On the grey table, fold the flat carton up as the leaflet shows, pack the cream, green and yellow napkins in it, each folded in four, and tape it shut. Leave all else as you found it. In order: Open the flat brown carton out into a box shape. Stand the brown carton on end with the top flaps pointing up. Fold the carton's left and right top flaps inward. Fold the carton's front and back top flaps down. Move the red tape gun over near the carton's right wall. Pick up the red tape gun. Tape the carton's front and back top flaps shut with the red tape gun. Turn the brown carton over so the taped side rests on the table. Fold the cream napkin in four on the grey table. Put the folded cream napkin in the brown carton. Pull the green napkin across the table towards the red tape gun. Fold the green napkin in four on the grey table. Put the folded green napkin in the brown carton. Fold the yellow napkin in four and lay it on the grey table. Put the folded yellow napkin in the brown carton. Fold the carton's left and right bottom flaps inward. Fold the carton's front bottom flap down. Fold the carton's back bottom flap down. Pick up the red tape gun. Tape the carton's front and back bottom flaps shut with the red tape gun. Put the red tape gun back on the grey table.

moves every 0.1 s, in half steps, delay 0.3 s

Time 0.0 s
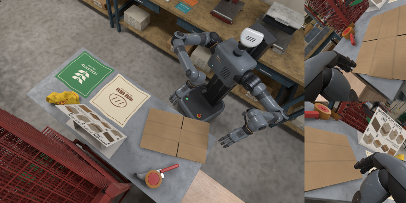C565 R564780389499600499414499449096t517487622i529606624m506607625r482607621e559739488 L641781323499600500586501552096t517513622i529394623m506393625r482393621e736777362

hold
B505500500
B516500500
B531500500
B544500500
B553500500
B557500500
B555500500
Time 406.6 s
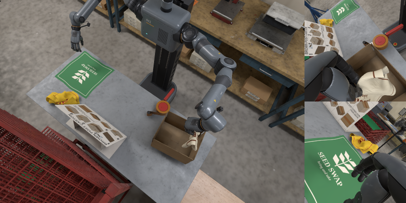C565 R372786502500600499480499402050t517514624i527580625m506580624r484580621e438707580 L569725319531594484583466457000t516464623i524448625m506448625r487452621e605687392

L515578493499500497500
L518576491498500496500
L522576489498500496500e500518500
L524576490498500496500e497516498
L525572488498500496500
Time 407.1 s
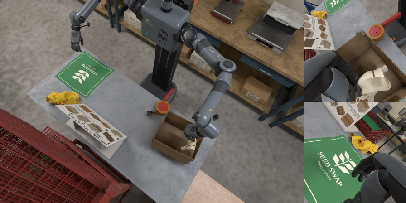C565 R372786502500600499480499402050t517514624i527580625m506580624r484580621e438707580 L573748317534593483582463457000t516464623i524448625m506448625r487452621e608694393

L522560489498500496500
L518548491497502498500
L515536493497502498500
L511522495
L504512498
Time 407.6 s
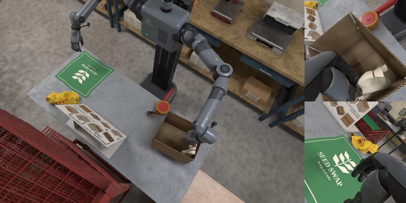C565 R372786502500600499480499402050t517514624i527580625m506580624r484580621e438707580 L580767314537591482581459458000t516464623i524448625m506448625r487452621e606700391

hold
hold
hold
hold
L495506504
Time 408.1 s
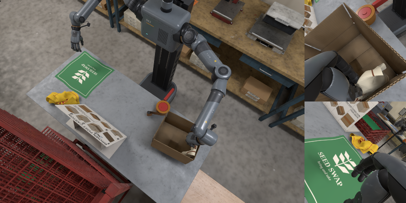C565 R372786502500600499480499402050t517514624i527580625m506580624r484580621e438707580 L582772312537591480580458458000t516464623i524448625m506448625r487452621e606701391

L491516506
L483526510502500501500
L476530513
L473530515502498504500
L471526517501500506500
L467522516501500506500
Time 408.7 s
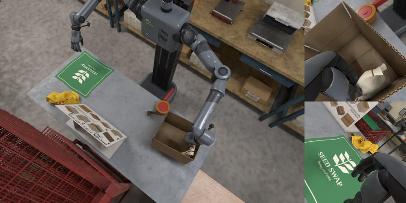C565 R372786502500600499480499402050t517514624i527580625m506580624r484580621e438707580 L578776314537591481581459458000t516464623i524448625m506448625r487452621e606703391

L469522517504500505500
L467522516504500505500
L467522516503500507500
L469522517503500507500
L471524517503500507500
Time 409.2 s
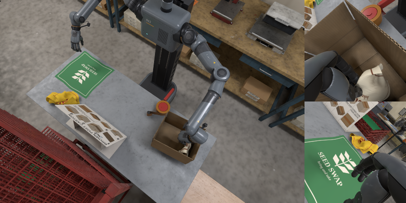C565 R372786502500600499480499402050t517514624i527580625m506580624r484580621e438707580 L570783319533593483583463457000t516464623i524448625m506448625r487452621e605706391

L473526515504500508500
L473526515504500508500
L473526515504500508500e492508497
L473528515504500508500
L474530513504500508500
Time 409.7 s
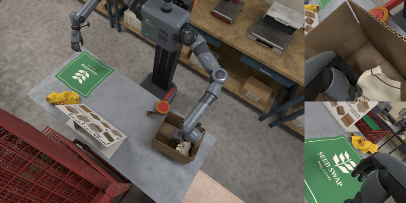C565 R372786502500600499480499402050t517514624i527580625m506580624r484580621e438707580 L562789323527595486585470456000t516464623i524448625m506448625r487452621e605708391

L474532513504500508500
L475530515503500509500
L476530513503500509500
L476530513505500511500
L476532513506500509500
